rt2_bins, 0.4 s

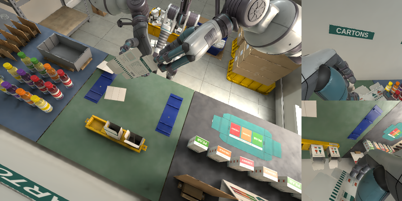R 744 -8 295, 99 10 12, 1 72 -69, 78, tips 21 6 153, 30 103 154, 6 107 154. L 738 94 386, 15 -69 -71, -99 -10 -11, 23, tips 22 -36 153, 30 -80 155, 6 -80 155. Base. Camera 1068 157 711, -46 -9 -88, -41 91 12

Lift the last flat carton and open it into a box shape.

0 128 128 128 128 128 128 119 128 128 128 128 128 128 128 128 128 136 107 115 130 128 128 204 128 128 128 128 128 128 128 128 128 128 128 128
